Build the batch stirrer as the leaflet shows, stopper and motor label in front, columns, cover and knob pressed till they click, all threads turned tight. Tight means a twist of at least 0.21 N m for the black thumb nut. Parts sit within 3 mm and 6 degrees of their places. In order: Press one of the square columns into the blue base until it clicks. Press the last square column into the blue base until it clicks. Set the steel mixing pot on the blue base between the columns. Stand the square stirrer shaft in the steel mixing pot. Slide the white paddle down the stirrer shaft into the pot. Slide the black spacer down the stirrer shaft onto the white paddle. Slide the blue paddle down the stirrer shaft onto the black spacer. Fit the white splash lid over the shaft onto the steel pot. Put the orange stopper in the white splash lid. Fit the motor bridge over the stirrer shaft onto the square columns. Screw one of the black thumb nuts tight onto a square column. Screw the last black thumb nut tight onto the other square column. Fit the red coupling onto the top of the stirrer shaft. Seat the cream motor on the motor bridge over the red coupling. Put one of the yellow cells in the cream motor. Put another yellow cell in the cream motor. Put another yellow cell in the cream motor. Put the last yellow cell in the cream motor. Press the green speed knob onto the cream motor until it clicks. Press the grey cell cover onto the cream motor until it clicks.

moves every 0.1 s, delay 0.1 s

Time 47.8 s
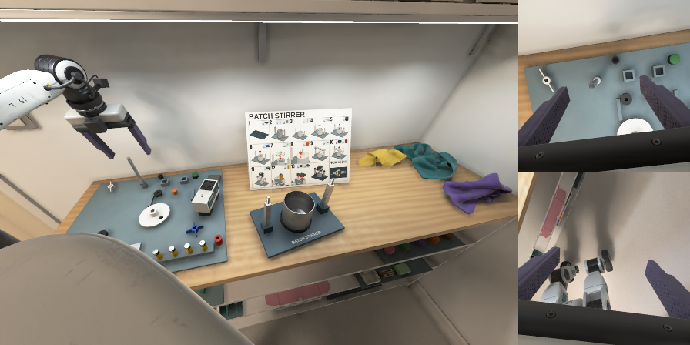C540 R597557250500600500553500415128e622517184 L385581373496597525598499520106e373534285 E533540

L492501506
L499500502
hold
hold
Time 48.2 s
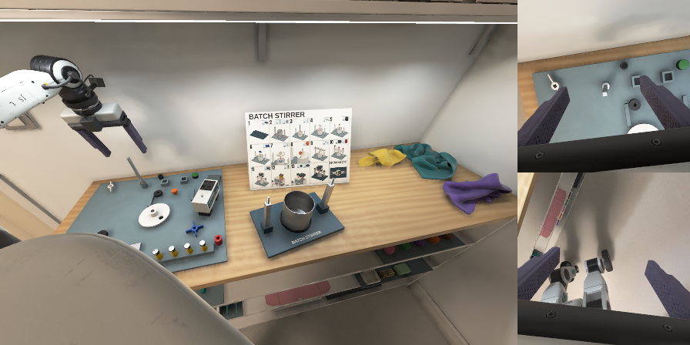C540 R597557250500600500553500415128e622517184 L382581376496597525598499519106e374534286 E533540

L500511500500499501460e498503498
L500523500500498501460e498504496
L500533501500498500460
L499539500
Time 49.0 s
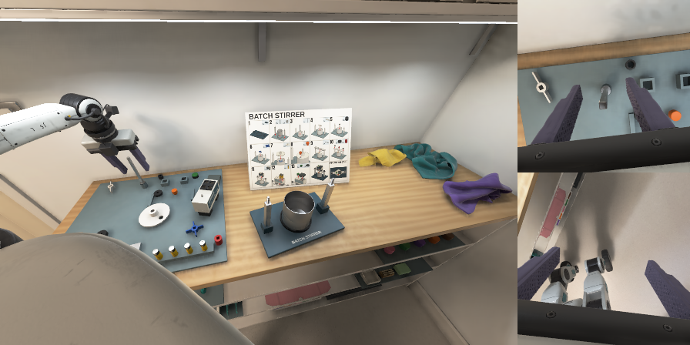C540 R597557250500600500553500415128e622517184 L381602375494597525597500523060e373534284 E533540

L500500500500500500472
hold
L500500500
hold
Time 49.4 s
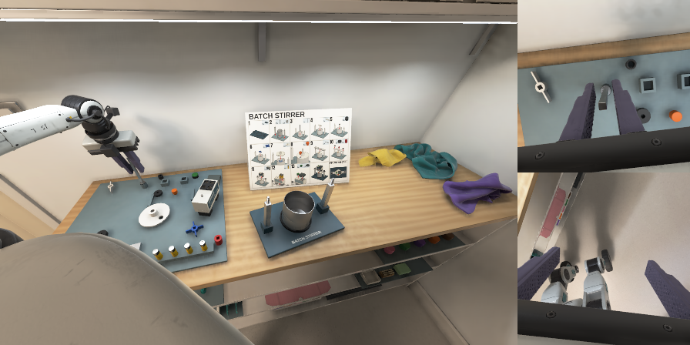C540 R597557250500600500553500415128e622517184 L381602375494597525597500523021e373534284 E533540

hold
hold
L500500500500500500479
hold
hold
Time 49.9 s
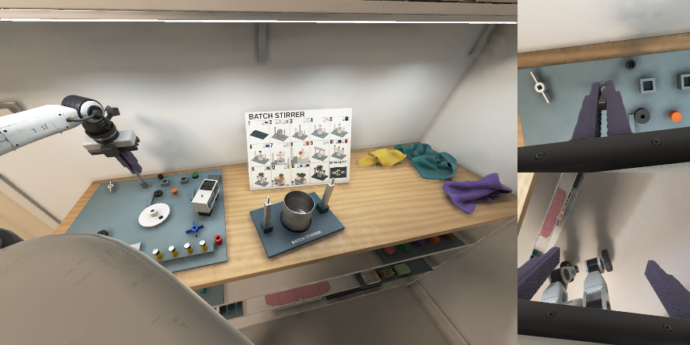C540 R597557250500600500553500415128e622517184 L381602375494597525597500523008e373534284 E533540

hold
L500494500
L500483500
L503475499
L509472497
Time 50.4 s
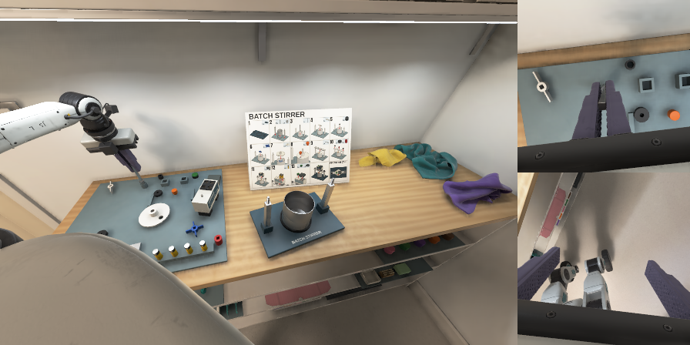C540 R597557250500600500553500415128e622517184 L382599375494597525597500523007e373534284 E533540

L523472494500501500500e499503500
L541475489500502500500e501503503
L554479485500506500500e502501505
L561483482499512500500e504501508
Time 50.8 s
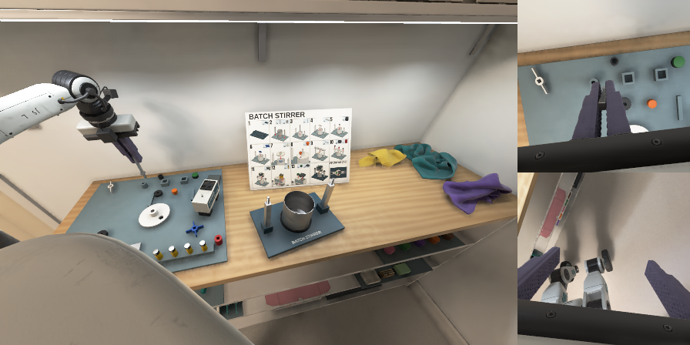C540 R597557250500600500553500415128e622517184 L392587372494596526598500522007e373535284 E533540

L564486482499518500500
L565488482499521499500
L565489481499522499500
L566490481499523499500
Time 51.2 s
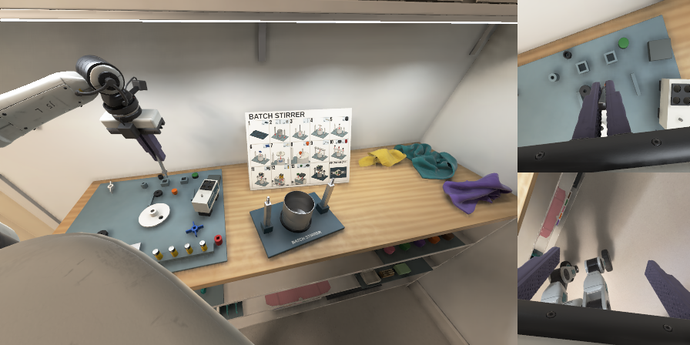C540 R597557250500600500553500415128e622517184 L419580365500596527600501498007e375534289 E533540

L566491481499523499500
L566491481500523499500
L566491482500522500500
L566492482499522500500
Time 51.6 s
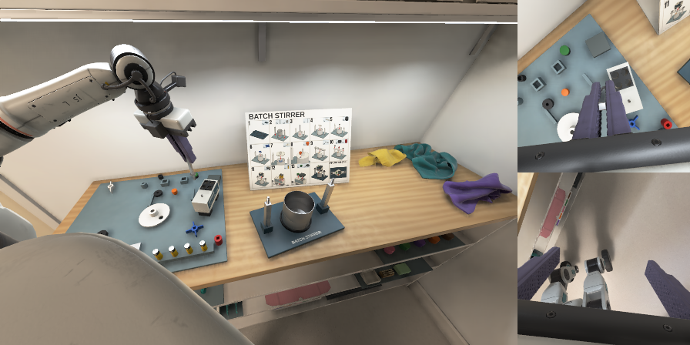C540 R597557250500600500553500415128e622517184 L448576356509596525593501464007e382534301 E533540

L566493482499522499500e534494533
L565494482500522499500
L565494482500523499500
L565497482500523499500
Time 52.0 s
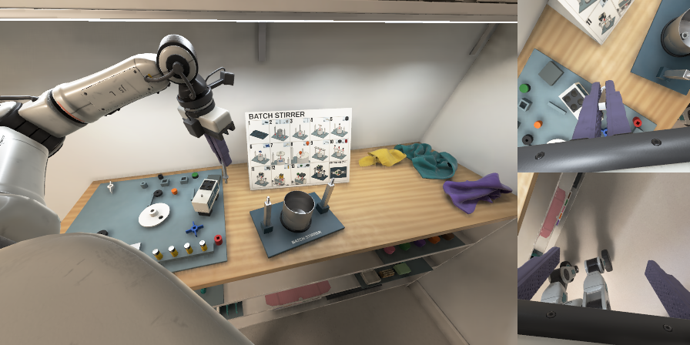C540 R597557250500600500553500415128e622517184 L478572349516597520576501435007e398531317 E533540

L565499483500522499500
L566502483500521499500e551494521
L563508484500519499500e550496516
L558516486501514499500e548504512
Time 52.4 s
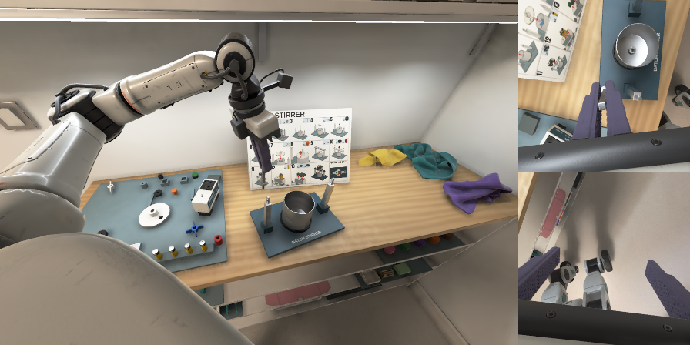C540 R597557250500600500553500415128e622517184 L507572341522597513549500413007e421529328 E533540

L547526489501509499500
L533535493500504499500
L520537496
L510530498
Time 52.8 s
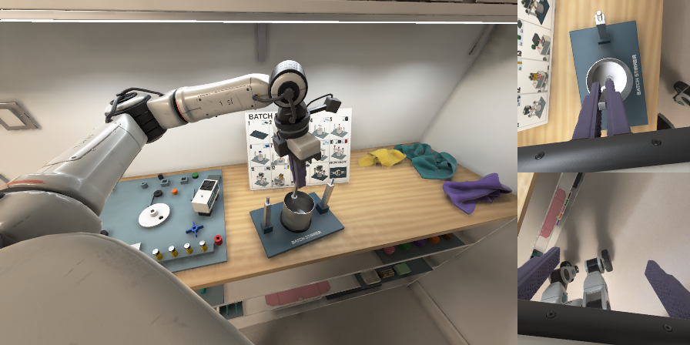C540 R596557250500600500553500415128e621517184 L528583335524597509535500406007e438533332 E533540

L503519500
L501508500
hold
hold
